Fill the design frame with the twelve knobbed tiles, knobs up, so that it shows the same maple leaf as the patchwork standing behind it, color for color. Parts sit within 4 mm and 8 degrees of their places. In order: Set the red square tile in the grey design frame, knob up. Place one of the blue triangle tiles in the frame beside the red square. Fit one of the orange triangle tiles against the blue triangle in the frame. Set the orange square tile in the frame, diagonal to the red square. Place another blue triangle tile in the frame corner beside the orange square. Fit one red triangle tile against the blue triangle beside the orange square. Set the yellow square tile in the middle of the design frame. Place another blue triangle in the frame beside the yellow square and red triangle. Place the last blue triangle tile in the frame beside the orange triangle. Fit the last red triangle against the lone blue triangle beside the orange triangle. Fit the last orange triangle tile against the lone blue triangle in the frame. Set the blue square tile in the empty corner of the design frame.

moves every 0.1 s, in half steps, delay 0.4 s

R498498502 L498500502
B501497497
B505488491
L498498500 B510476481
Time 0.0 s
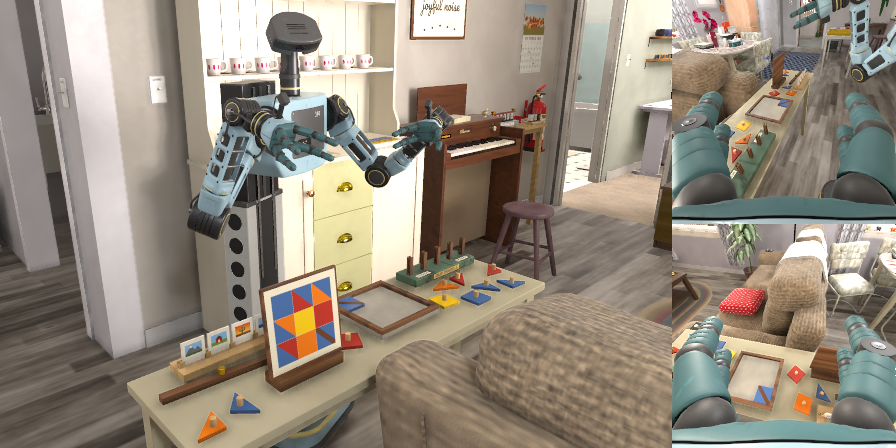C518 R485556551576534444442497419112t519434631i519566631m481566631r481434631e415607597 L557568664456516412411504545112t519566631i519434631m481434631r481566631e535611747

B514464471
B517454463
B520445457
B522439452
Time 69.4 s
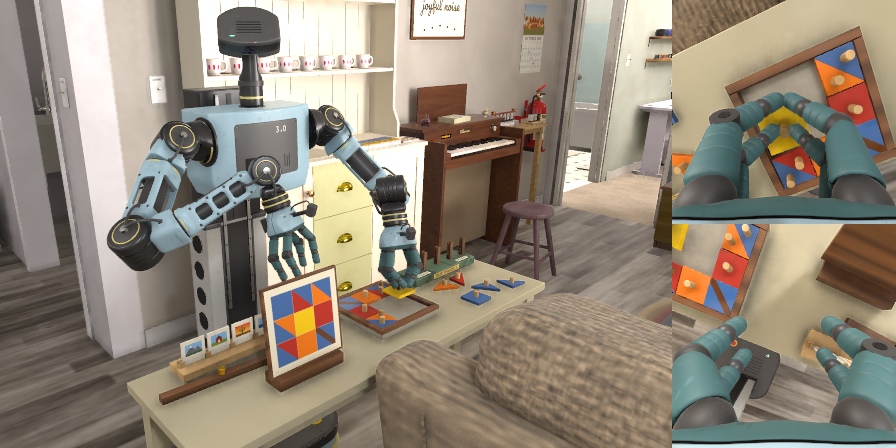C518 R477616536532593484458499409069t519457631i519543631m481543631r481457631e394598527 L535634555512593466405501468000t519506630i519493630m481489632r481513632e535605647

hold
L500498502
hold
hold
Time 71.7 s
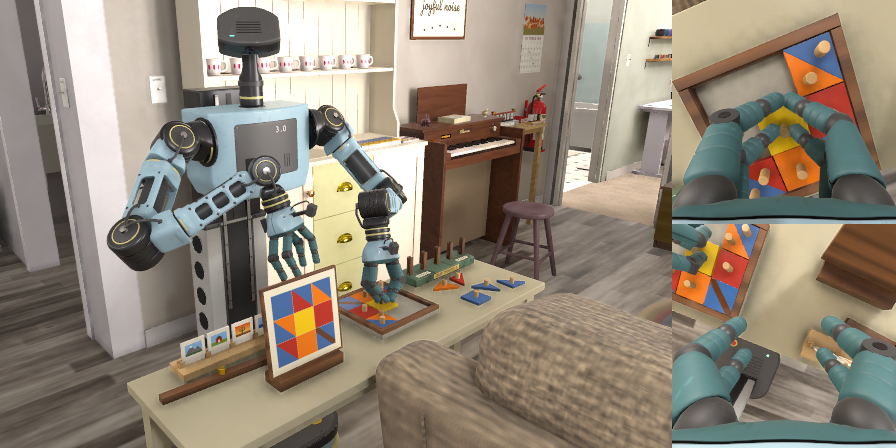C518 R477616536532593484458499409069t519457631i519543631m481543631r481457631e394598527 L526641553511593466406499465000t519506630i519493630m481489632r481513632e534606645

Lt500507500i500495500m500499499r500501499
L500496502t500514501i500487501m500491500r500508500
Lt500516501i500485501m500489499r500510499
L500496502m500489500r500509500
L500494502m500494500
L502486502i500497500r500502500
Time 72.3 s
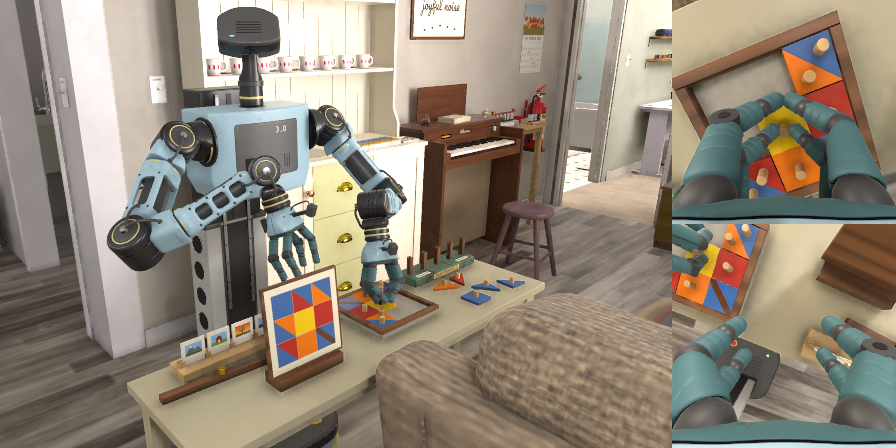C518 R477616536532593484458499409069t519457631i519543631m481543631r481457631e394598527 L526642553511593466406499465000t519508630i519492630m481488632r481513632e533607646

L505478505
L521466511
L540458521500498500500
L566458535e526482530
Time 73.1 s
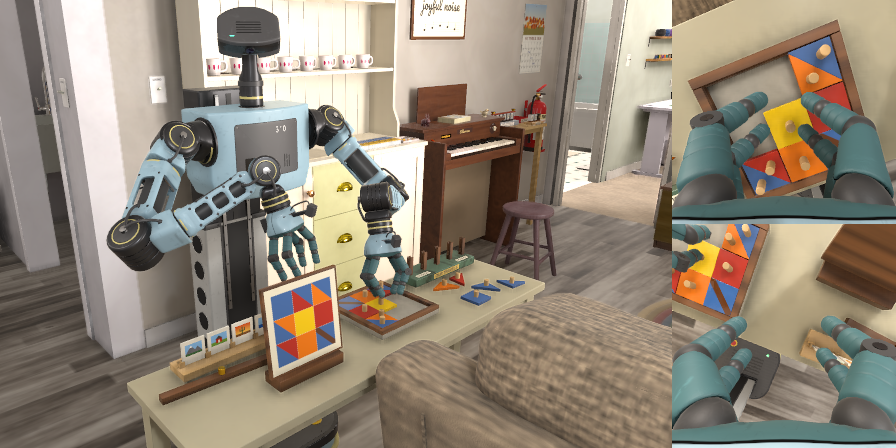C518 R477616536532593484458499409069t519457631i519543631m481543631r481457631e394598527 L529637554511593466406499465031t519523631i519477631m481477631r481523631e536605646

L612498557
L612498557502498498500
L612500557
L612502557500496500500e513478538
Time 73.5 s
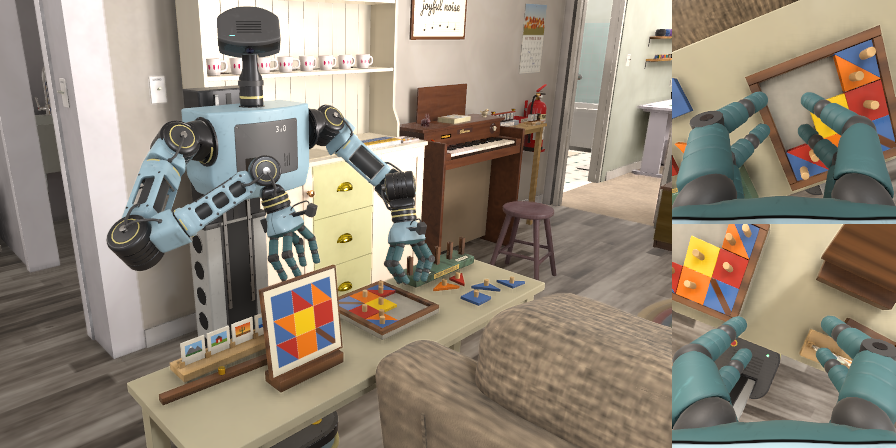C518 R477616536532593484458499409069t519457631i519543631m481543631r481457631e394598527 L545632562511593466407498464031t519523631i519477631m481477631r481523631e541601655

L612504557e510482534
L610512556
L608522556500498498500
L604532554
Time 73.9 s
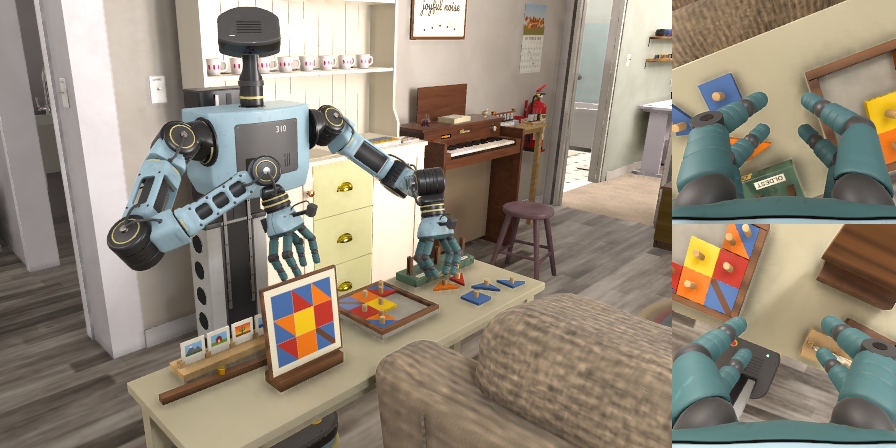C518 R477616536532593484458499409069t519457631i519543631m481543631r481457631e394598527 L564632571512593466407499463031t519523631i519477631m481477631r481523631e545596664

L595536547
L574532538500498498500
L549524526
L524514515
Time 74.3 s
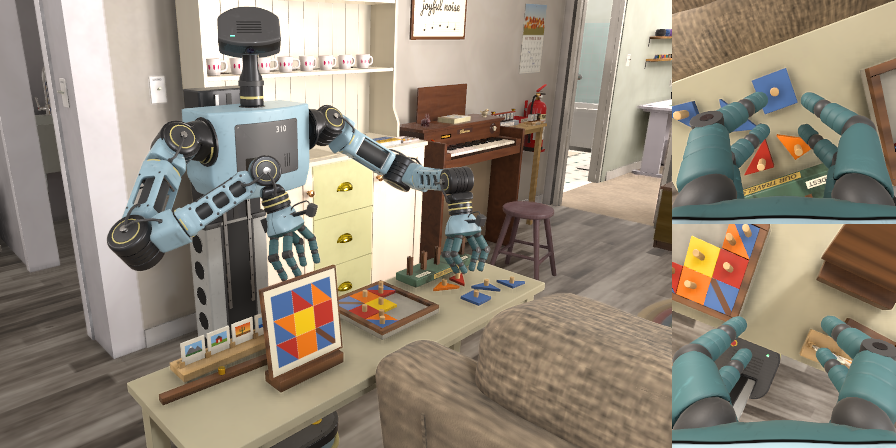C518 R477616536532593484458499409069t519457631i519543631m481543631r481457631e394598527 L583634581512593466407498462031t519523631i519477631m481477631r481523631e546593669

hold
hold
hold
hold
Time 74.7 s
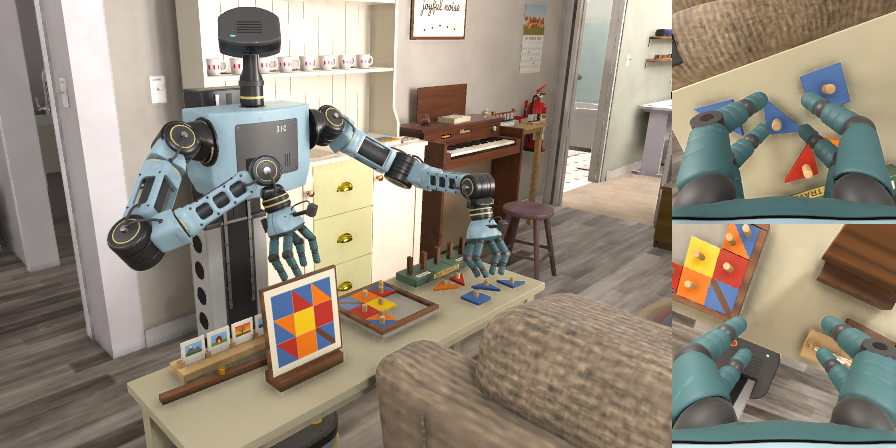C518 R477616536532593484458499409069t519457631i519543631m481543631r481457631e394598527 L597640588513593466408498461031t519523631i519477631m481477631r481523631e547592670

hold
L496498499
hold
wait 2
L498510500500500498500t500495500i500506500m500506500r500495500
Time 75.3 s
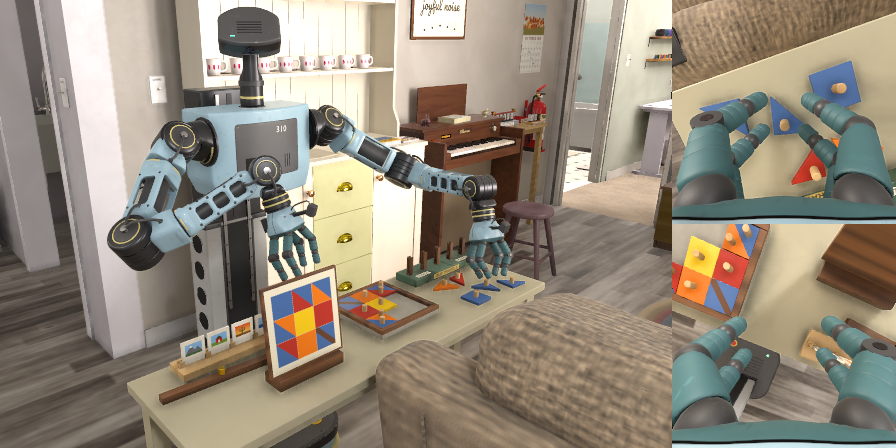C518 R477616536532593484458499409069t519457631i519543631m481543631r481457631e394598527 L598641588513593466408499461031t519523631i519477631m481477631r481523631e547592670

L498522498
L498528500t500495500m500506500r500495500
L498522500t500495500i500506500m500506500r500495500
L498512500t500495500i500506500m500506500r500495500
Lt500495500i500506500m500506500r500495500
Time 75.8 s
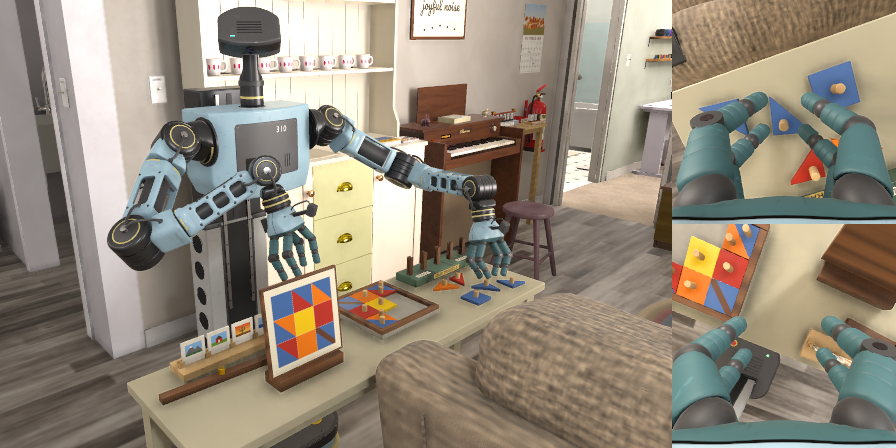C518 R477616536532593484458499409069t519457631i519543631m481543631r481457631e394598527 L598641588513593466408499461029t519523631i519478631m481478631r481522631e547592670

Lt500495500i500506500m500506500r500495500
Lt500495500i500506500m500506500r500495500
Lt500495500i500506500m500501500r500499500
Lt500495500i500506500m500500499
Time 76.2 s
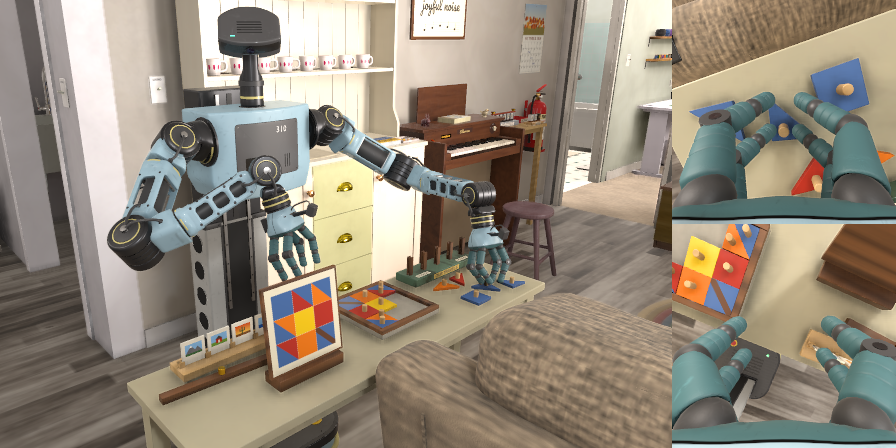C518 R477616536532593484458499409069t519457631i519543631m481543631r481457631e394598527 L598645588514593467408500461015t519516631i519485631m481485631r481516631e546593669

Lt500495500
Lt500498499i500503498m500507497r500494498
L500498502t500496497i500508495m500513495r500488495
L498494502t500498498i500505497m500509497r500492497
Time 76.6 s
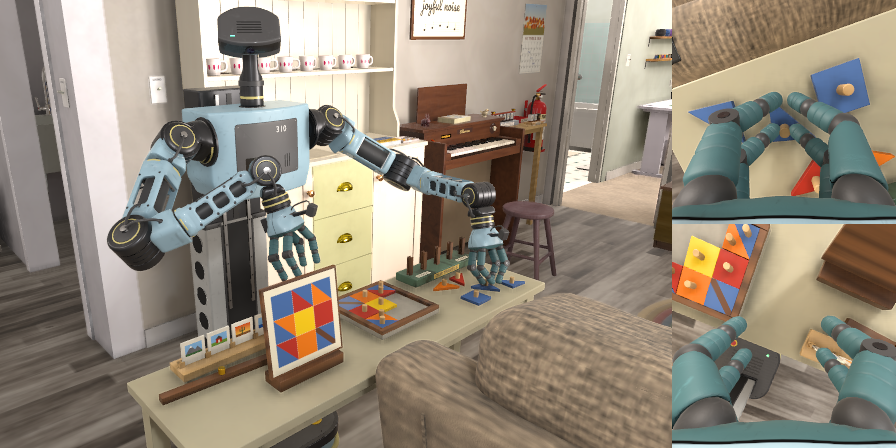C518 R477616536532593484458499409069t519457631i519543631m481543631r481457631e394598527 L598645588514593467408500461002t519510631i519492631m481488632r481514632e546593669

L498482502i500504498m500508498
L492468499500498500500r500493498
L475452493500496500500
L452440484500492500500t500498499e501498504
